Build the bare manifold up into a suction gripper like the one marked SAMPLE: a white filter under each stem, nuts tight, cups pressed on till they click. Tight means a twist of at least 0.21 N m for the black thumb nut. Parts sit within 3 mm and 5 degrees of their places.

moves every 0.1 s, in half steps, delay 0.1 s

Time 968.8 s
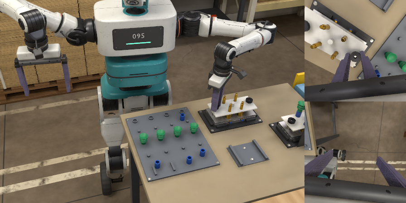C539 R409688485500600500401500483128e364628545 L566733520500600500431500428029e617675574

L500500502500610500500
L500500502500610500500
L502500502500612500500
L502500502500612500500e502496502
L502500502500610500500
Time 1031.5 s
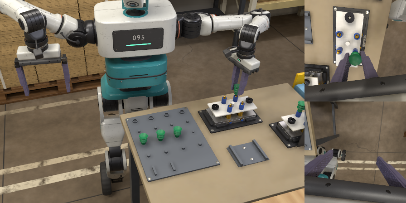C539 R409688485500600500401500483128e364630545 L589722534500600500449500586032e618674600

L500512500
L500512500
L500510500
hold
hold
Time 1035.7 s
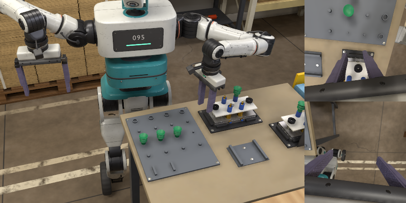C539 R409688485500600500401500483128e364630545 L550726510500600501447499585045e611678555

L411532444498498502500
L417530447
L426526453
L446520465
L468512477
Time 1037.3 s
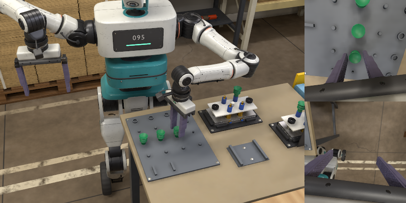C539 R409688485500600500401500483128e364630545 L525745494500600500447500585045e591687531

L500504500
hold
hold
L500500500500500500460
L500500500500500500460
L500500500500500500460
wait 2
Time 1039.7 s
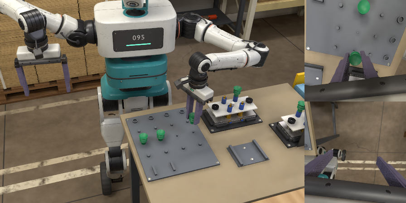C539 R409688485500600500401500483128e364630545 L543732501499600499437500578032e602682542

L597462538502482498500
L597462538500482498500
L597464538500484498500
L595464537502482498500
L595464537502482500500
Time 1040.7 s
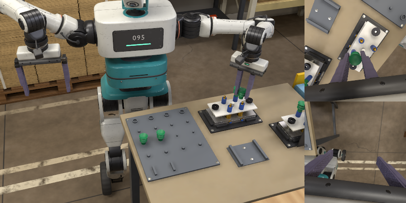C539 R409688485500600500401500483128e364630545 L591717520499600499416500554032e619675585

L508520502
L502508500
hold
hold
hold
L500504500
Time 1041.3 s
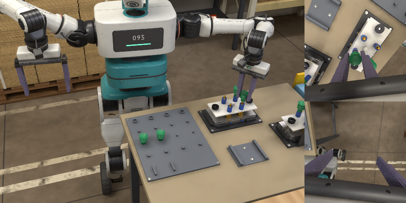C539 R409688485500600500401500483128e364630545 L592720521500600500416500555032e619675588

L500508500
L500510500
L500510500
L500510500
L500510500
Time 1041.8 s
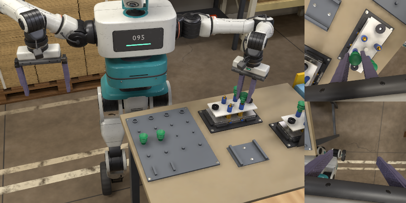C539 R409688485500600500401500483128e364630545 L593723521500600500416500555032e619675589

L500510500
L500510500
hold
L500504500
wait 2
L500506500
L500508500
L500512500
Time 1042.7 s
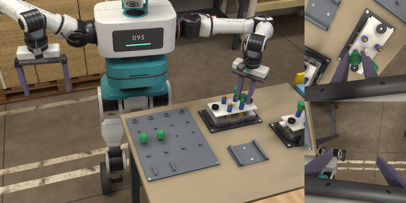C539 R409688485500600500401500483128e364630545 L593724521500600499416500555032e619676589

L500516500
L500518500
L500520500
hold
L500516500
L500510500502500500500
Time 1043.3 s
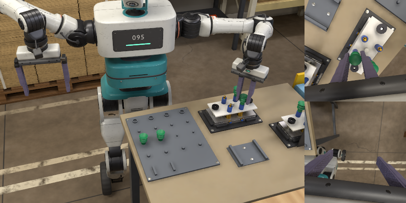C539 R409688486500600500401500483128e364630545 L593725521500600499416501554032e619676589

L500504500
L500500500
L500496500
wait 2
L500500500
hold
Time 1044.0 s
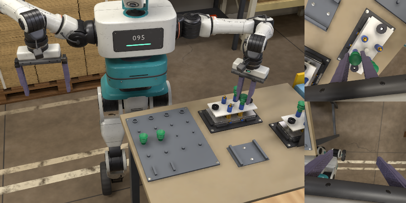C539 R409688485500600500401500483128e364630545 L593725521500600500416500554032e619676589

hold
hold
L500500500500500500513
hold
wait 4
L500494500
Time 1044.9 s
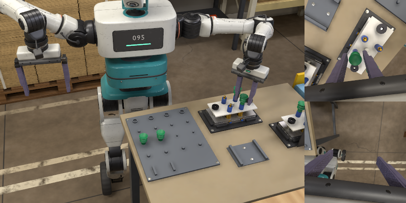C539 R409688485500600500401500483128e364630545 L593725521500600500416500554045e619676589

L500478500
L498462500
L496452499
L485456495
L454470483
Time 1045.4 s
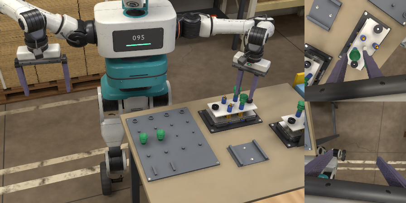C539 R409688485500600500401500483128e364630545 L592716521500600500416500554045e619675587

L426490471
L413510466
L407524465
L405530465e479502420
Re500500502 L405528465e473490423
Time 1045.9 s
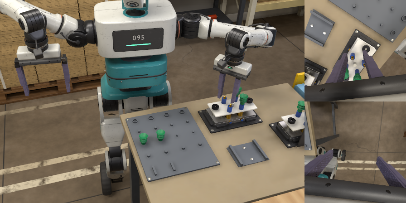C539 R409688485500600500401500483128e364630545 L571717513500600500416500554045e616676569

L405526465e467494422
L405528465500502502500e459500420
L405530465e454492424
L407528463e449490427
L407526463e443498427
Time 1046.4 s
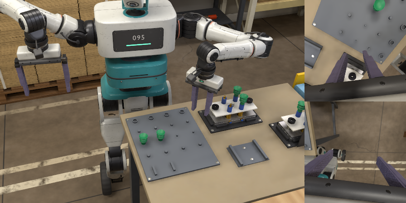C539 R409688485500600500401500483128e364630545 L545725503500600501417500555045e606674547

L405526465e438506431
L405528465498502502500e430508433
L409528466e430506441
L413526466e429508447
L424520471
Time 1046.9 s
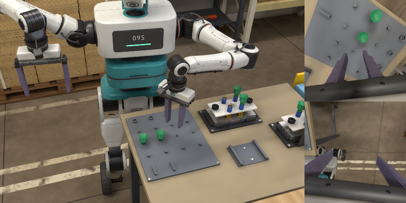C539 R409688485500600500401500483128e364630545 L519732493500600500417500556045e588675527

L445516481
L468510487
L487504493
hold
L500500500
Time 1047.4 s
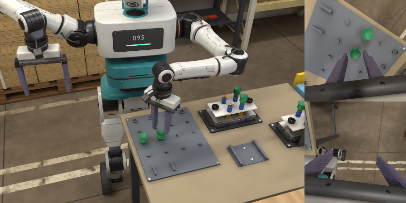C539 R409688485500600500401500483128e364630545 L509735489500600500417500556045e576676520

hold
L500506500
L502520500
L502534500
L500542500
L500540500500502500500
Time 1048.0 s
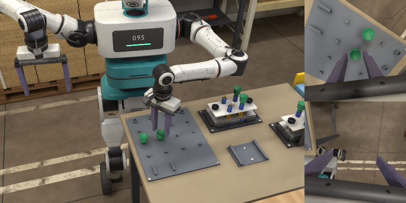C539 R409688485500600500401500483128e364630545 L509739489500600500417500556045e577679521

L500528500
L500514500500500500500
hold
hold
L500500500500500500460
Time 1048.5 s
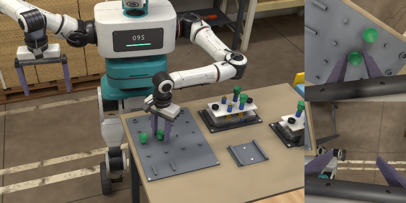C539 R409688485500600500401500483128e364630545 L509746489500600500417500556045e577682521

L500500500500500500460
L500500500500500500460
L500500500500500500468
hold
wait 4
L500484500
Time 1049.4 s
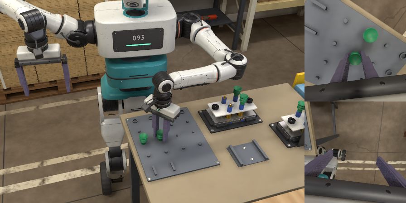C539 R409688485500600500401500483128e364630545 L509746489500600500417500556032e577682521

L505468503
L529456518
L555454533
L575460544
L586468550
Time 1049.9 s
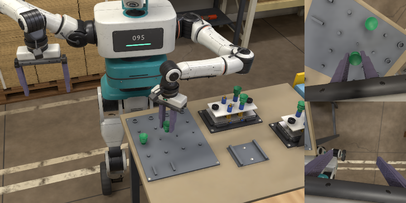C539 R409688485500600500401500483128e364630545 L517736494500600499417500556032e583678524

L589470554502502498500
L589470556
L589470554
L591472555
L589472554502502500500
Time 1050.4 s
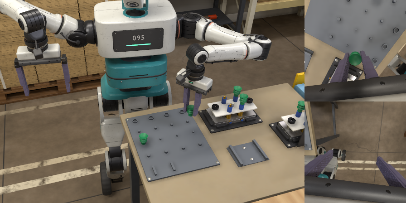C539 R409688485500600500401500483128e364630545 L543727510500600499418500557032e607675548

L589470554
L589470554
L589472553
L586476552
L578482548502502498500
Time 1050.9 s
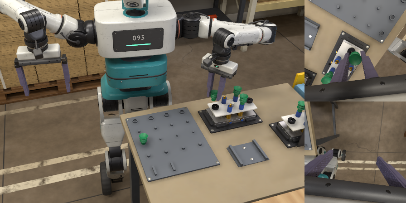C539 R409688485500600500401500483128e364630545 L565720523499600499418500558032e616674571

L556498534
L535512519
L516512509
hold
hold
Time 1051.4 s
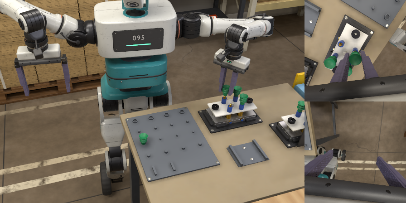C539 R409688485500600500401500483128e364630545 L576720530500600500419500558032e619674588

hold
L500502498
L500506500
L500510500
L500512500
L500510500
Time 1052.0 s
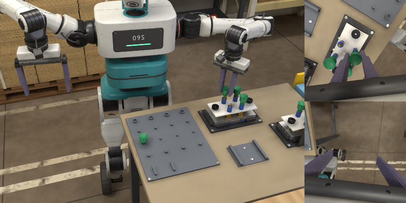C539 R409688485500600500401500483128e364630545 L576722530500600500419500558032e619674588

L500510500
L500512500
L500512500
L500508500
hold
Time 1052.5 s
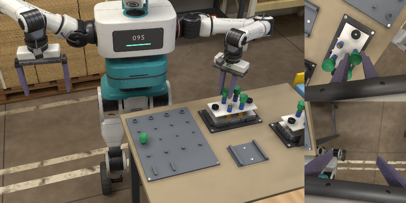C539 R409688485500600500401500483128e364630545 L576724530500600500419500558032e619675589

hold
L500506500
L500508500
L500512500
L500516500
L500518500
L500518500
L500518500500500500500
hold
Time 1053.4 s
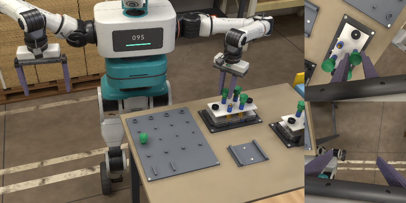C539 R409688486500600500401500483128e364630545 L576725530500600500419500558032e619675589

L500510500
L500504500
L500500500
L500496500
hold
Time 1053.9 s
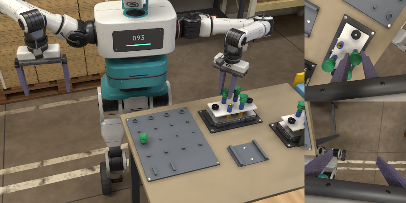C539 R409688485500600500401500483128e364630545 L576725530500600500419500558032e619675589

hold
L500500500
hold
hold
hold
L500500500500500500513
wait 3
